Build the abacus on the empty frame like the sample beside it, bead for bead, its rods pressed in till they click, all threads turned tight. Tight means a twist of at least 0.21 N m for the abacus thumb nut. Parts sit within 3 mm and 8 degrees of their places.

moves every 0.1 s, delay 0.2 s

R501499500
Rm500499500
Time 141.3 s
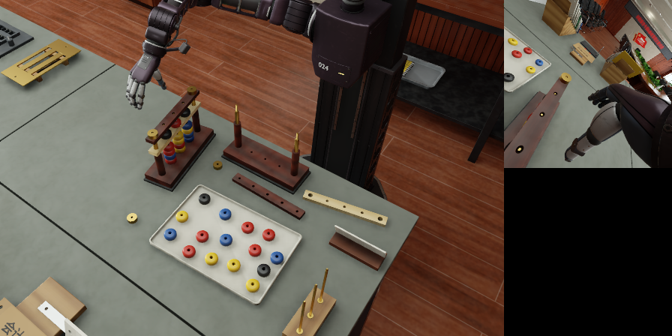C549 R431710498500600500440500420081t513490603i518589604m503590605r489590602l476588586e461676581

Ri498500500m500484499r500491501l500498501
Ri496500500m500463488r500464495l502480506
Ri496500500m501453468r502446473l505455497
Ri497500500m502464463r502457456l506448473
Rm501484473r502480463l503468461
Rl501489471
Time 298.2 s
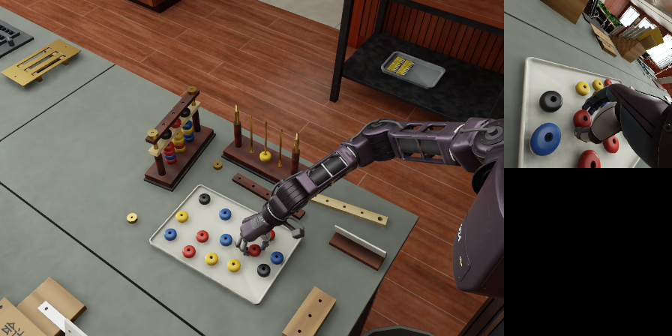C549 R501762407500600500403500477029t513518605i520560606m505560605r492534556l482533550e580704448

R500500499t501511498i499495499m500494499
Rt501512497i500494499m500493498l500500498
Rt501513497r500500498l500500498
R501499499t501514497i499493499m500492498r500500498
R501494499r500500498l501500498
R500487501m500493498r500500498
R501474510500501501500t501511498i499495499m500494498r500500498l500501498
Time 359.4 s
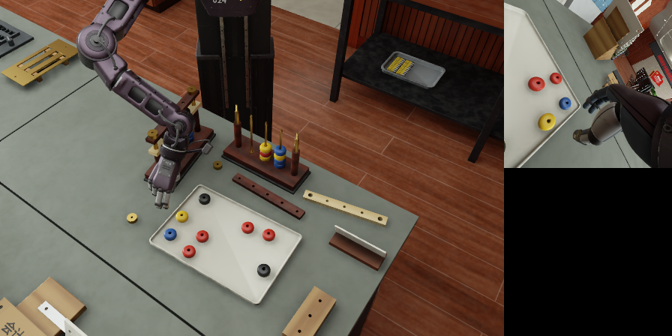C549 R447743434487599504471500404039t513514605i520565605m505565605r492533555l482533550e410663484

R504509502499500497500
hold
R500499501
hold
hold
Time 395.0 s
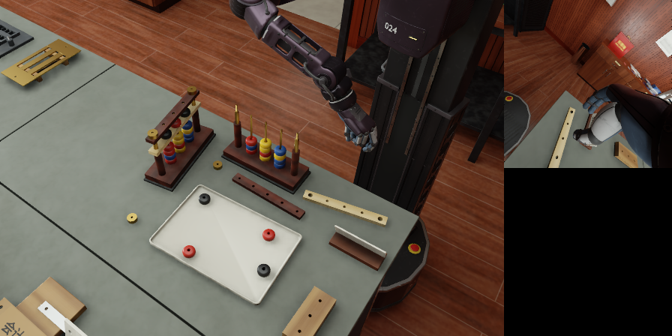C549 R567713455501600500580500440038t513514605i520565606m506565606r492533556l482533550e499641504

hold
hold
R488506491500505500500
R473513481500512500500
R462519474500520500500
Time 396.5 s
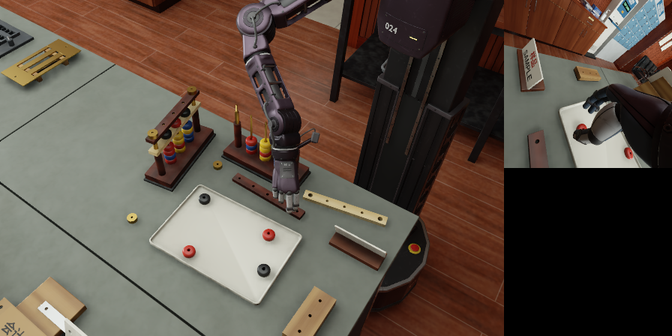C549 R522738426500600501499501400038t513514605i520565606m506565606r492533556l482533550e504663508

R483531488500515501500
R492519494
R499507498
hold
hold
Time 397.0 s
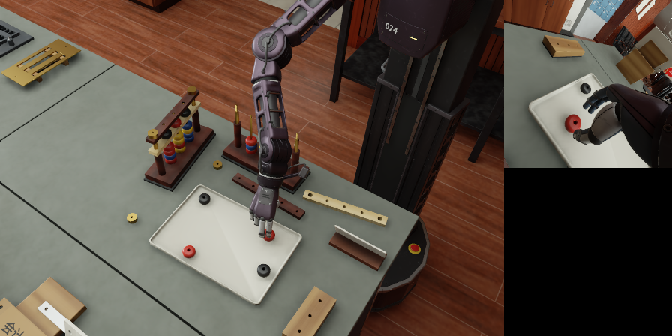C549 R510753419500600501472501404038t513514605i520565606m506565606r492533556l482533550e514674500

hold
hold
R501499499
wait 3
R502508499
R502517498t500506500i500494500m500494500
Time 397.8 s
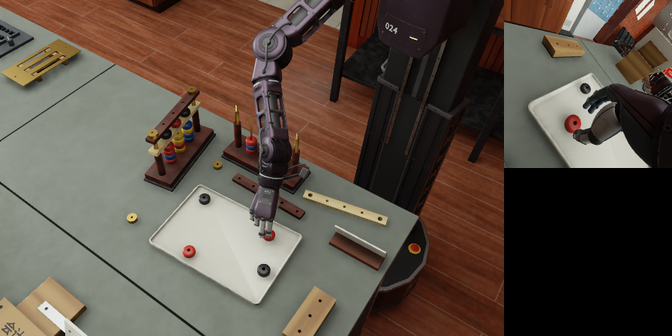C549 R510753419500600500472500404038t513514605i520565606m506565606r492533556l482533550e514675500

R503521499
R502519500i500494500m500495500
R501512500t500506499i500497499m500497499r500500499l500500499
Rt500502500i500499500m500499500r500501500l501500500
R501500500499501500500
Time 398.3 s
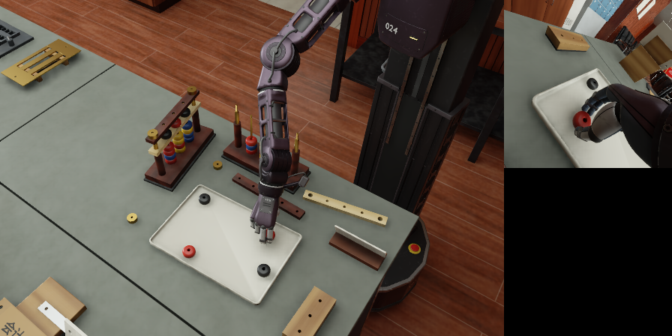C549 R511761419500600500472500404029t513518605i520559606m506560606r492533556l482533550e519679497

R501500500t500503499m500497499
hold
Rt500504499i499498499
Rm500497499
Rm500498499
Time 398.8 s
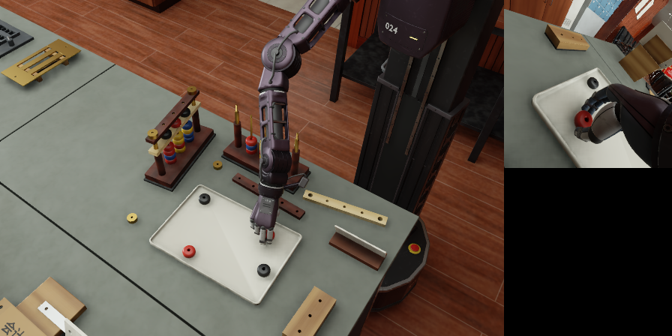C549 R511761419500600500471500404028t513518605i520558605m506560605r492534556l483533550e519680497

Rt501508498i500496499m500497499r500500499l500500499
R501500501t501513497i500494499m500494498r500500497l500500498
Rt501516496i499492499m499492498
Rl500500498
Rr500500498l500500498
Rt501514497m500493498r500500498
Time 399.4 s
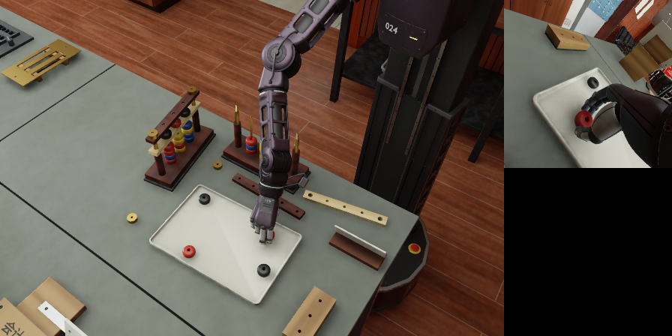C549 R511762419500600500471500404026t513520604i520558605m505559605r492534553l482533548e519680497

R501497500t501512497i500494498m500494498r500500498l501500498
R501491500t500511498i500495499r500500498
R500482507501499500500t500510498m500495499r500500498l500500498
R498471520500498500500i499496499r500500498l500500498
R495464532500496500500t500509498r500500498e466478539
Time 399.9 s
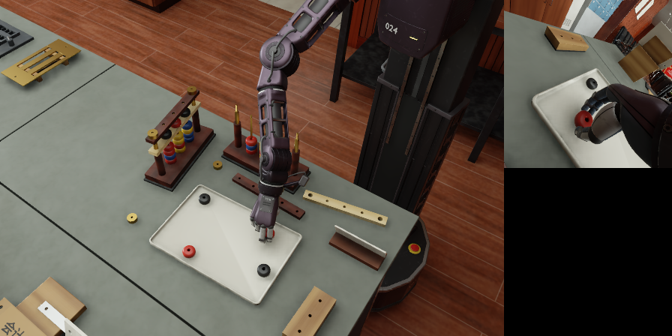C549 R511759419500600500471500404027t513519604i520557605m505559605r492534550l483533546e518679498

R494462541500495500500i499497499m500496498r500501498l500501499e466473544
R494464545500494500500t500508498
R494464547500494500500t500508499
R494465547501494499500t500511498i500495499m500494499r499501500l500501500
R494467548501493499500t501514497i500493499m500493498
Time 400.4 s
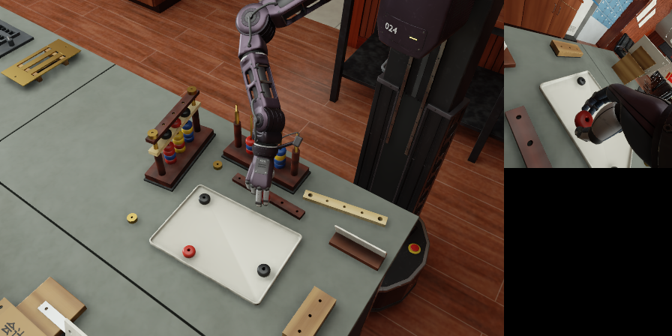C549 R508741438499600499479499402027t512519604i520558605m505560605r492535548l482534544e503668518

R494468548501493500500t501515496r500501499l500501499
R494469549501494500500t501513497i499494499r500501499
R494470550500494499500t501510498i499496499m500495499
R493471551500494499500t500508499m500496499e505465550
R493474550501494499500t500506499i499497499e510469549
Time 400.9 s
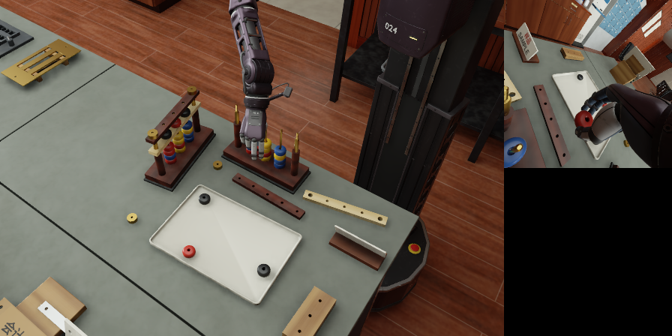C549 R504724463499600500490500401026t512520604i520557606m505559605r492536547l482535543e497653543

R493478550501494500500t500505499i499498499m501497499r500500501l500499501
R494488543500495500500r500499502l500499502
R496501531500497500500t501505499r500499503
R498507517t501508499i500497500m500496499l501499502
R499505506t501511497i500495499m499494498r500501500l501500500
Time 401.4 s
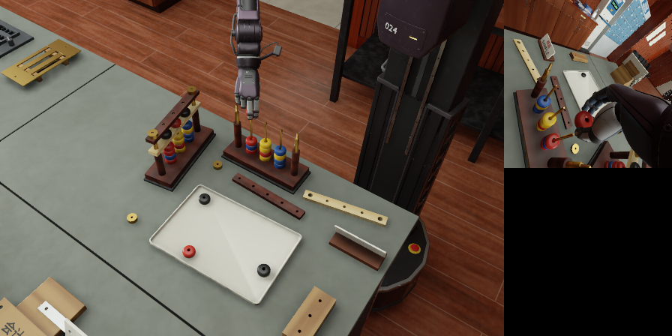C549 R500714488499600499499499400028t512519605i520558605m506560605r492535548l482534544e504640569

Rt501513497r500501498
Rt501511498i499495499l500501498
Rt501510498
R501503499r500500499
R501507499
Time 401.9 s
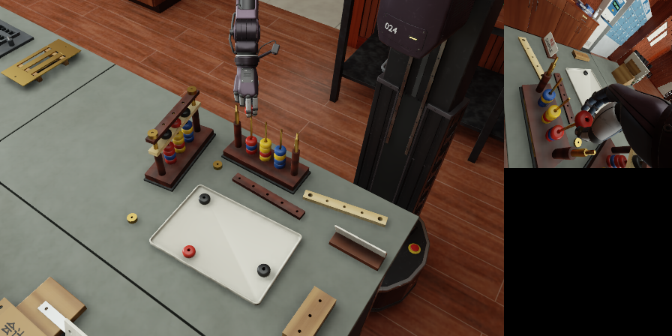C549 R500716491499600500500500400027t512519604i520557605m505559605r492536548l482535544e505640572

R501512499t500509498m500495499
R501515499i500496499
R501522499
R501531499t500508498
R501535499t500504499i499498499m500498499
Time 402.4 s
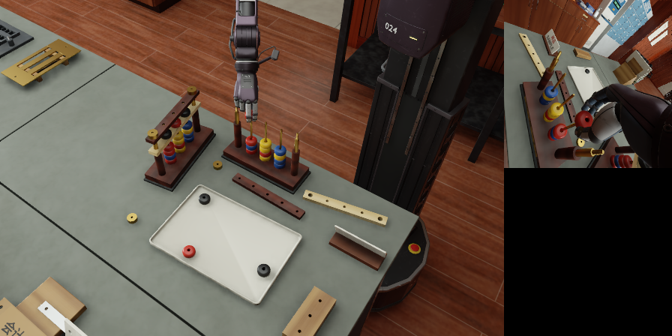C549 R500722491500600500500500400027t512519604i520557605m505560605r492536548l482535543e504641570

R500533499t500501500i499500500m500500499
R501524500t500498500i500503500m500502500
R501511500500500500500t500496500i500504500m500504500
Rt500496500i500505500m500505500
Ri500505500m500503500r500500501l500500501
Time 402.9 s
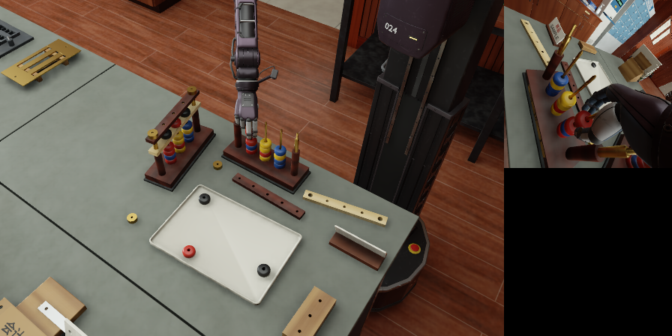C549 R500737491500600500500500400030t512517604i520559605m505561605r492536548l482535543e502648563

Rr500499504l500499503
Rr500499503
R501498499r500498503l501498503
R501489499r500498503l501499503
R502477500l501499503
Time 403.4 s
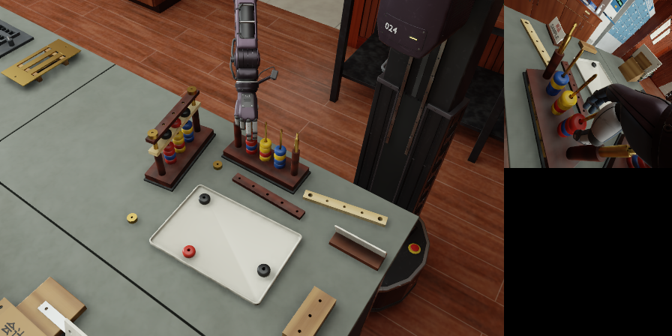C549 R499737491500600500500500400038t512514604i520565605m505565605r492535551l482534546e502649563

R502467500r500500502
R503463498
R511465492r500500501l500500501
R520469485500502500500t500501500r500501502
R531475477500504500500t501506500i500497500m500498500r500501501e496498493
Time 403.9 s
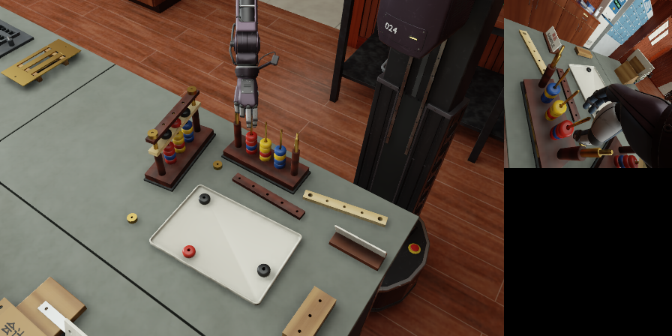C549 R500723490500600500500500400038t512514604i520565605m505565605r492533554l483533549e504643568

R539482471500506500500t500501500i500499500m501500500e491504481
R543489468500507500500t500506499i500497499m500497499e488510469
R544494467500507500500t500499500i499500500m500499500
R544498467500507499500i500500501
R545502467500507499500i500501501m500501501
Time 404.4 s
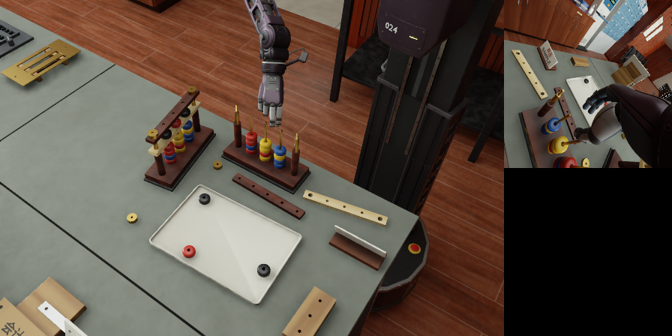C549 R520712475499600500490500401031t513518604i520562605m505562605r492534555l482533550e499646557

R545506467500507500500
R544510468500507500500t500499500e504533441
R543516469499507500500e510533443
R541520470499507500500
R539525472500506500500
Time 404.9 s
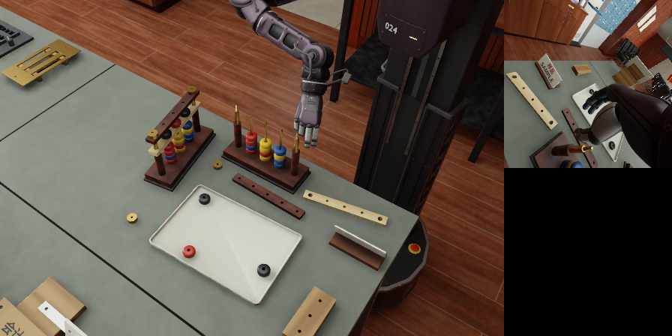C549 R540716460500600500478500402035t513516604i520563606m505563606r492534555l482533550e498658534

R537530474500506500500
R533536477500507500500e531534468
R528542481500507501500e532532475
R522547485500506501500e530530485
R516549489500506500500e528527493
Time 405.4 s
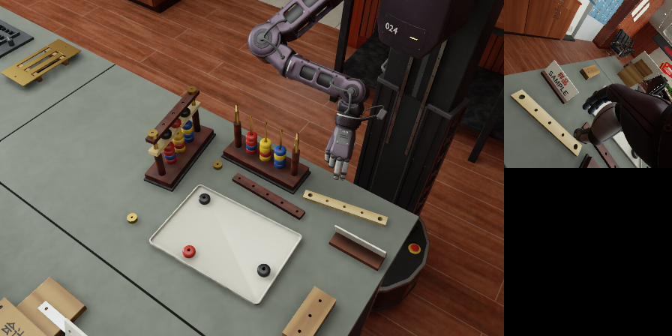C549 R559732446500600500466500406035t513516604i520563606m505563606r492534555l482533550e511677510

R509544494499505500500e523521498
R505536498
R502521500
R501507500500500500500
hold
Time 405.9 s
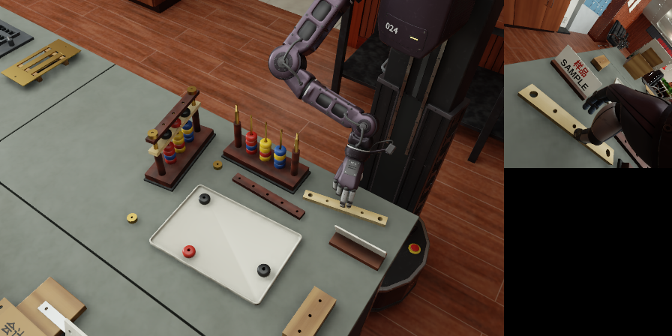C549 R565753442500600500459500409035t513516604i520563606m505563606r492534555l482533550e524690505

hold
hold
hold
R500500499
R499500499
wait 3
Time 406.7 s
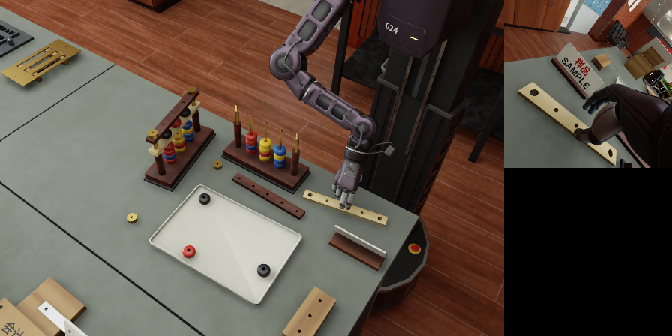C549 R565754442500600500459500409035t513516604i520563606m505563606r492534555l482533550e525690505

R502509500
R502519500
R502523500
R501520501
R501512500
hold
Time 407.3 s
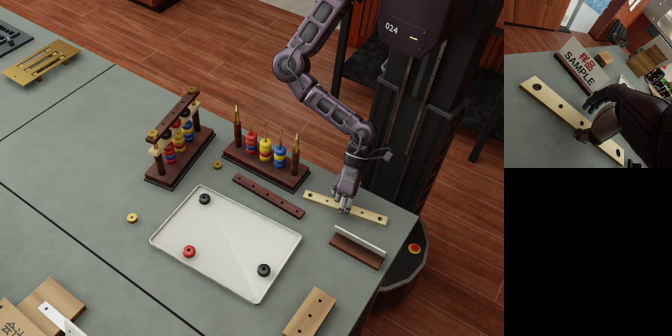C549 R565760442500600500459500409035t513516604i520563606m505563606r492534555l482533550e527693506

hold
Rt500505500i500494500m500494500
hold
Rt500505500i500493500m500494500
Rt500504500i500493499m500494499
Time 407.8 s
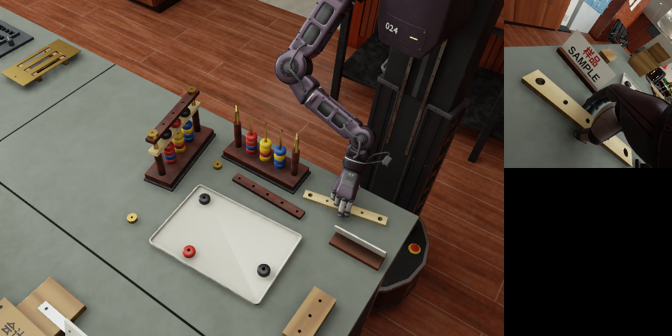C549 R565763442500600500459500409030t513518604i520560606m505561606r492534555l482533550e528694507

Rt500501500i500498499m500499499
Rt501512497i499494498m500495498r500500499l500500499
Rt502524492i499490497m500491496r500500497l500500498
Rt503530488i498485495m499487494
Rt503528489l501500498
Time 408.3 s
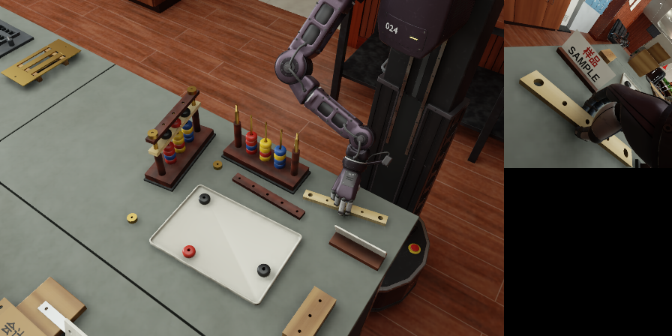C549 R565763442500600500459500409024t513520604i520556605m505557605r492534555l482533549e528694507

R501500500t503528489i498484495m499485494r500500498l501501498
Rr500500498
Rr500500498l500500498
hold
R501499500r500500498l500500498
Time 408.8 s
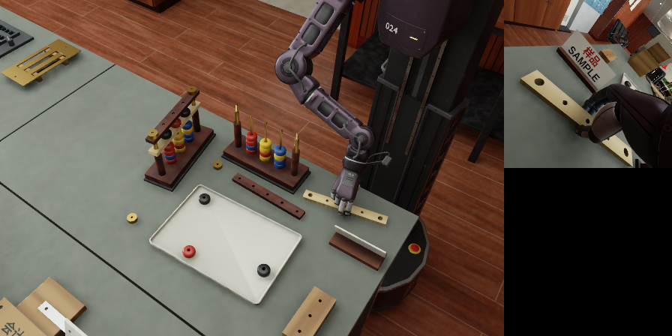C549 R565763442500600500459500409022t513521604i520556605m505556605r492534551l483534546e528694507

R501493500e496496497
R500485499
R497472500500501500500r499501498l500501499
R493461501500502500500
R485454503500502500500e476480502
R478451505500503500500e472475504
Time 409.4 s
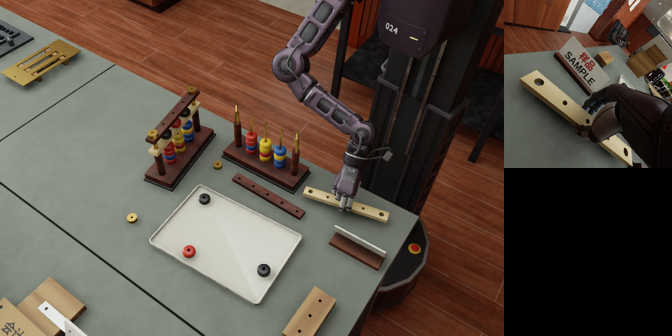C549 R564757442500600500458500409022t513521604i521556605m505556605r492534548l482534544e526691506

R470453507500503500500e470471509
R465456509501504500500e468465512
R461460512501504500500e469464517
R459463514500503500500e472466525
R458467519500503500500e475468534
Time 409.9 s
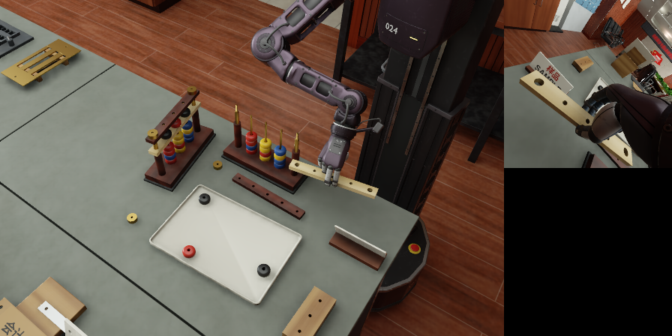C549 R551733445500600500454500411022t513521604i521556605m505556605r491535547l482534543e511678510

R459470524500503500500e480469539
R461473529500504500500e483469545
R463477533501504500500
R465481538501503501500
R468485542500503501500
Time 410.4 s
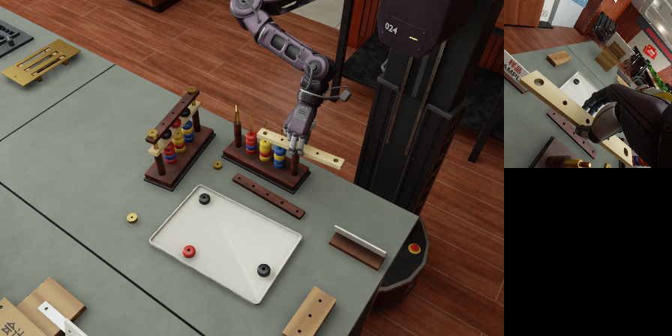C549 R528715458500600499447500415022t513521604i521556605m505556605r491535547l482534543e498658534

R473492543500503500500
R477499540500503500500
R484508529
R491513517501501500500
R496510507
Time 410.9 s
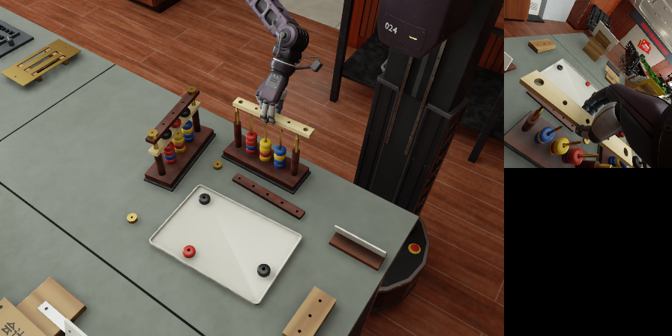C549 R513710478500600499443499418022t513521604i521556605m505556605r491535547l482534543e500649558

R499505502
hold
hold
hold
Rt504529489i497484495m500486495r500501499l500501499
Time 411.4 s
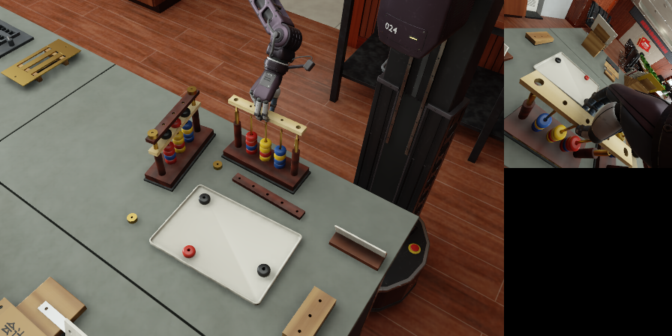C549 R511714483500600500443500418022t513521604i521556605m505556605r491535547l482534543e502649563

R501499498
hold
hold
hold
R501500499
R501502499500499501500
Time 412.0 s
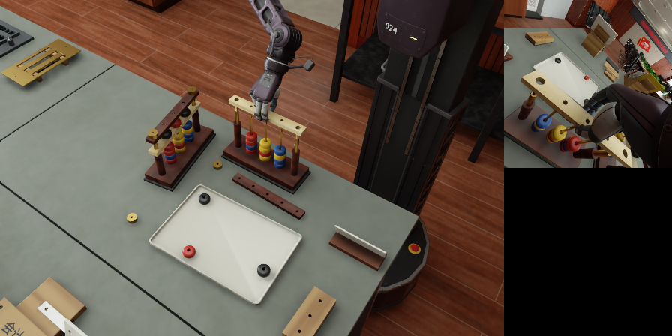C549 R511714483500600500443500418022t513521604i519556606m506556605r491536547l482535542e502649563

R501503500
R501504500
R501505500
R501505499
R501505499
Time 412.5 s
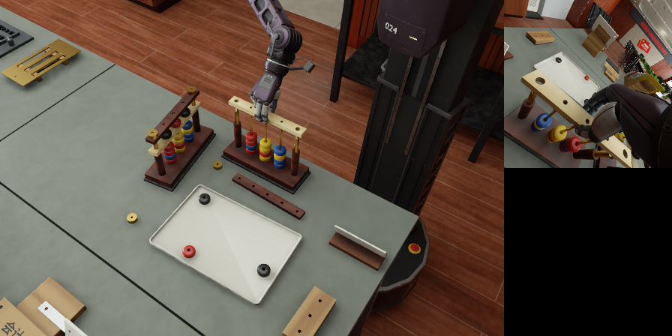C549 R511715483499600500443500418022t513521604i519556606m506556605r491536547l482535542e502650563

R501505499
R501505500
R501504500
R501505499
R501505499
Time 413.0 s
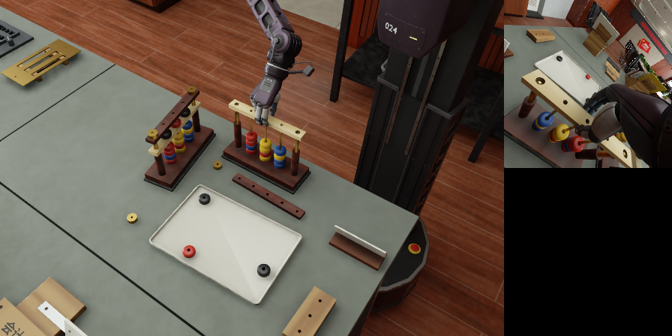C549 R511718483499600500443500418022t513521604i519556606m506556605r491536547l482535542e502651562

R501505499
R501505500
R501505500e499499497
R501505500
R501503499
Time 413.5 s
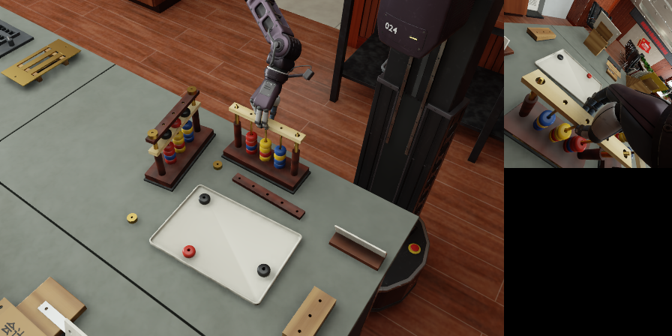C549 R511721483499600500443500417022t513521604i519556606m506556605r491536547l482535542e502652561

hold
hold
hold
R501512499
R501525499
R501526500t502529488
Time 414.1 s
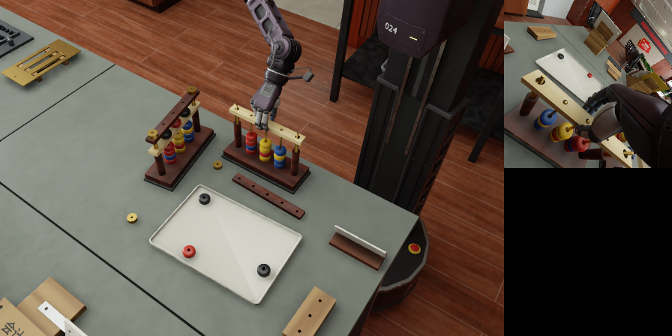C549 R511722483499600500443500418022t513521604i519556606m506556605r491536547l482535542e502652561

R501519500t501522492i499488496m499490496
R501510499t500508498i500496499m500496499
R501503500t500499500i500501500m500501500
R501500500t501497500i500503500m500503500
Rt500496500i499505500m500505500
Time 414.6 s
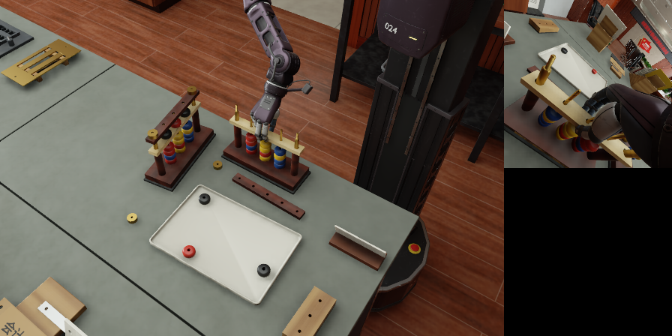C549 R511733483499600500443500418023t513521604i520556606m505556606r491536547l482535542e502658558

Rt500495500i500507500m500507500r500500503l500499503
Rt500497500i500505500m500504500r500499503
Rt500499500i500502499r500498506l501498505
Rr500500504l500499502
Ri500499500r500500502l501498503
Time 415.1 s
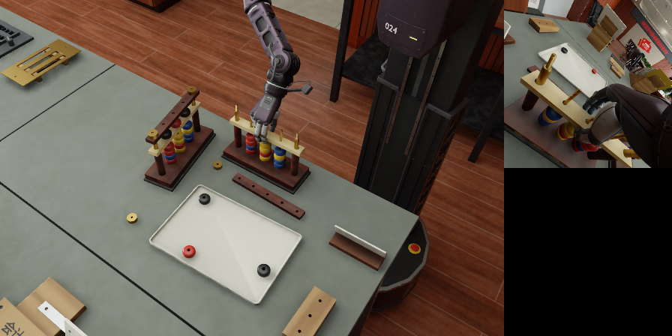C549 R511733483499600500443500418036t513515604i520564606m506563606r492535549l482534545e503658558

Rr500500502
hold
Rr500500502l500500501
Rr500500502
hold
Rl500501501
R501500500
hold
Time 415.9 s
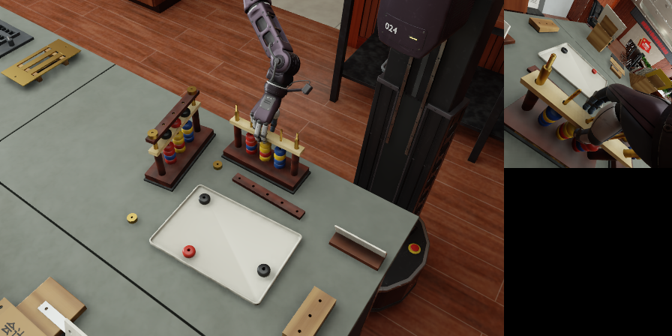C549 R511733483499600500443500418035t513515604i519563605m505563606r492534555l482532550e503658558

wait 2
R501488500
R501476500
R501468499
R500466498
R494470494501501500500
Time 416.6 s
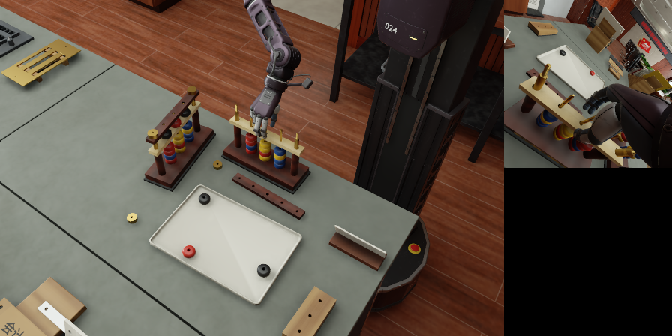C549 R511726483499600500443500418035t513515604i519563605m505563606r492534556l482533550e502655560

R485478487501503500500t500499500i500502500m500501500
R473490477500506500500e492493483
R462502469500508500500
R457512466500509500500
R458519466500509500500
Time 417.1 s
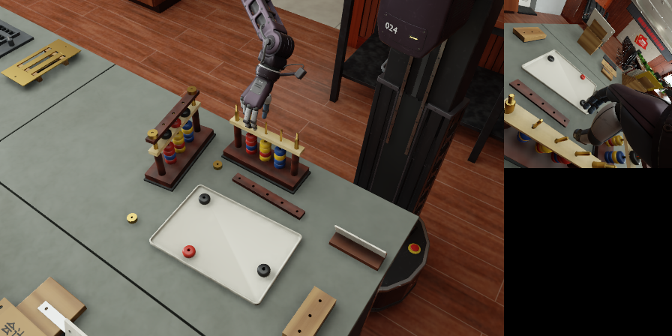C549 R502716477499600501439500421037t513515604i520564605m505564606r492534556l482533550e500650558

R460525468499509501500
R462529469499509501500
R464533471499510501500e502518461
R467537473500510500500
R470542476500510500500
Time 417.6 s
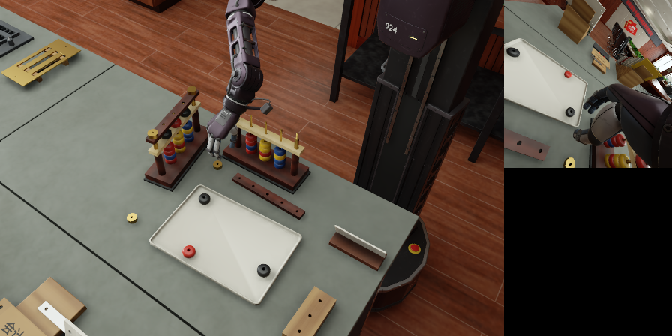C549 R480727460500600500427500432038t513514604i520565605m505564606r492534556l482533550e498656540

R475546480499509501500
R484543487499507501500
R492537493500505501500
R497522498
R500509500
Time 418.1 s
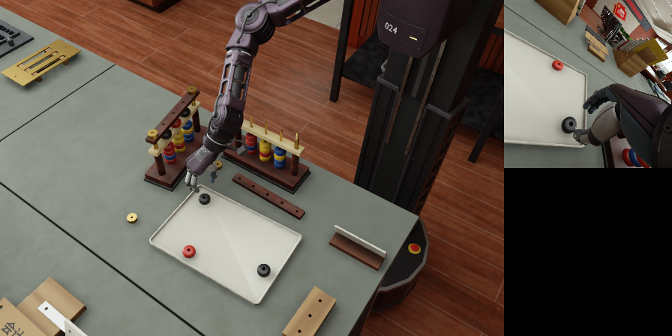C549 R467749449501600500417501444038t513514604i520565605m505564606r492534556l482533550e503668519

hold
R502500501
hold
hold
R500509499
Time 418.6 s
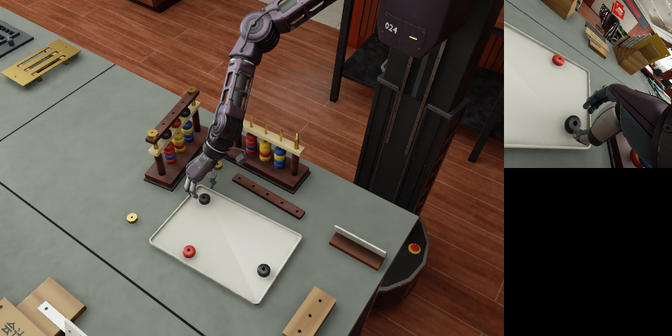C549 R466753449500600500416500445038t513514604i520565605m505564606r492534556l482533550e506672515

R499518498t500505500i500495500m500494500
R500521498
R501518499t500505500i500495500
R501511500i500498500m500498499
Rt500507499i500497499m500496498r500500499l500500499
